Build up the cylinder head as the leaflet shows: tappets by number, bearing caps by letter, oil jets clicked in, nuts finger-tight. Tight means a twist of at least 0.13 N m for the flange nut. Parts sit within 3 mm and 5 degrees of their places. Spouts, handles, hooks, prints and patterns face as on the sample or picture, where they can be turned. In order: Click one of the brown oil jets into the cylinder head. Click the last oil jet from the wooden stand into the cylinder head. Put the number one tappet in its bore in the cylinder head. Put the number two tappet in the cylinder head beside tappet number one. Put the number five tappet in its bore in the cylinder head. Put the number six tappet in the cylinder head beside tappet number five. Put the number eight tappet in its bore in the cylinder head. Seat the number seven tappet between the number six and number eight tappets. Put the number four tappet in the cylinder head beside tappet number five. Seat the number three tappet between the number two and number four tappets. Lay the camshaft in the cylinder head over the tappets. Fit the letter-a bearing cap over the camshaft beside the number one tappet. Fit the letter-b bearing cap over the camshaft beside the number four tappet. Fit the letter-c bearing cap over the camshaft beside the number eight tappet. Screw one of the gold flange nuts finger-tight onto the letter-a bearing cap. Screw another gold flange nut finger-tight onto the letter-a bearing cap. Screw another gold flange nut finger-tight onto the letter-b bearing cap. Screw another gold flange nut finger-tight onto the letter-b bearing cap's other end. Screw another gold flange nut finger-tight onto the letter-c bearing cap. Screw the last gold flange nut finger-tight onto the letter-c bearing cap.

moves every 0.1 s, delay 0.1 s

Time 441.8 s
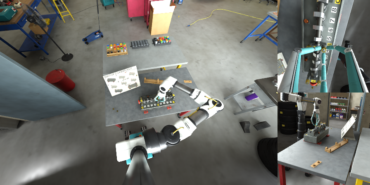C563 R557739352500600499491499400023t500483699i516509700m484509700e630657304

R499498498500421500500
R499499498500421500500
R499499499500426500500
R499499499500447500500
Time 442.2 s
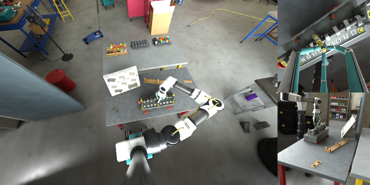C563 R557739352500600500572500431024t500482699i516509700m484509700e630656304

R499498498500470500500
hold
hold
R499499499
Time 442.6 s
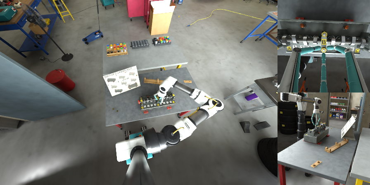C563 R557739352500600500596500471024t500482699i516509700m484509700e630656304

hold
R499499499501498500500t500505500i495497500m505498500
R499499499501495500500
R499499499500493500500t500505500i495497500m505498500
R499499499500496500500t500505500i495497500m501499500
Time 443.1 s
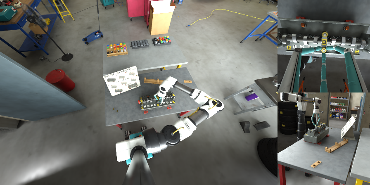C563 R557739352500600500596500474016t500486699i513507700m487507700e630656303

R499499499500499500500t500501500i498499499m501499499
R499499498500502499500t500506497i491494496m510494496
R500499498500507499500t500512495i483489492m519490492
R499499498500514500500i484490493m517491493
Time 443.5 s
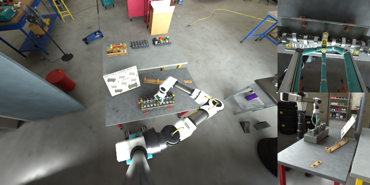C563 R557739352500600500597500476014t500487699i511507700m488507699e630657303

R499498499500525500500i483491493
R499498499501539500500t500512496m516491494e502498497
R500499499501550500500i482492493m515490494
R499499499501557500500t500513495i481492492m516489493
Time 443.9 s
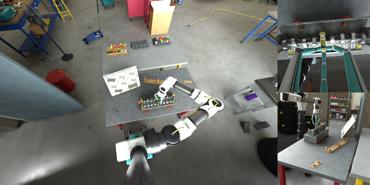C563 R557739352500600500589500454012t500488699i511505699m490507699e630657304

R500499499500556500500
R499499499500551500500t500513495i481491492m517489492
R499499499500544500500i480491492m518488492
R499499498500537500500t500514495i480490492
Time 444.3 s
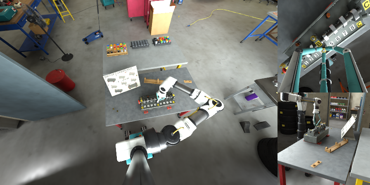C563 R557739352500600500545500411012t500488698i511506699m489507699e630657303

R499499498500531500500m519488492
R499499498500527500500i479490491m519487492e503496497
R499499499500526500500t500515495i478491491
R500499499500526500500
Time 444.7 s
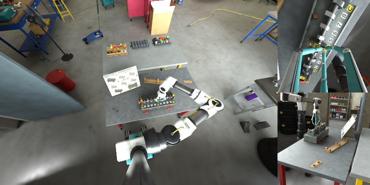C563 R557739352500600500507500400011t500488698i512505699m490507699e630657303

R500499499500527500500t500516494i475491490m519485491
R500499498500527500500m519484490
R500499498500526500500m519483490
R500499498500523500500i474493489m518482490
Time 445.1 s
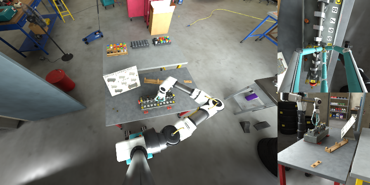C563 R557739352500600500477500403012t500488698i512504699m491508699e630656304

R500499498500519500500
R500499498500515500500i473495490m517481491
R500499498500511500500
R499499498500509500500m516479490
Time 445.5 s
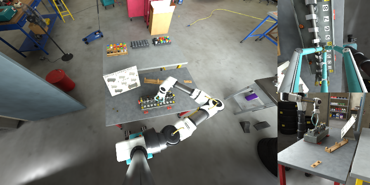C563 R557739352500600500455500411012t500488698i512503699m492509699e631656303

R499499498500507500500i472496489
R499499498500506499500
Ri471497489m515478490
R499499498500503500500
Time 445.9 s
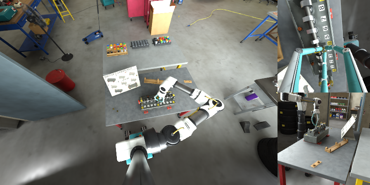C563 R557739352500600500448500415012t500488698i512503699m492509699e631656303

Ri471498489m514477490
hold
Rt501517494i470499489m514476490
hold
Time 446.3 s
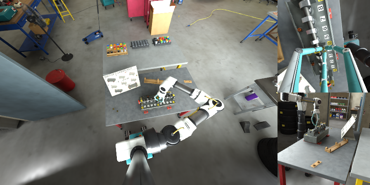C563 R557739352500600500446500416012t500488698i512504699m491508699e630656303

Rt501513496i480494493m513486494
Rt500504499i492500498m504494498
R499498498t500499500i500501500m499500500
R500494498t500499500i501501500m498500500
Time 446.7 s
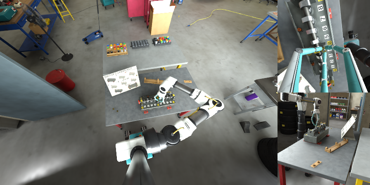C563 R557739352500600500446500416013t500487699i513503699m491509699e631656303

R499488498t500499500i501502500m498501500
R497477498501499500500t500499500i502502500m498501500
R491468498501496500500t500495500i505504500m495502500
R480463496500490500500i504504500m494501500
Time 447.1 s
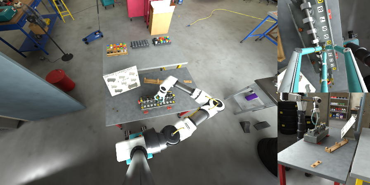C563 R557735351500600500446500416018t500485699i515505699m489510699e631656303

R467464494500484499500t500496500i502504500m495500500
R449472491500475499500e475492538
R434482489500468499500
R424490487500463500500m499500500
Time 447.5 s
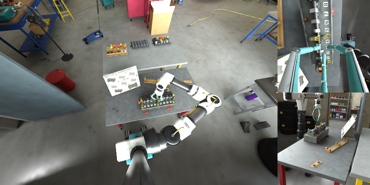C563 R545725350500600501464501407028t500480699i518510700m483511699e626654310

R419496486499460500500
R417499485500459500500e439499556
R416501485500458500500i500501500e433499553
R417505485500459501500e431501546
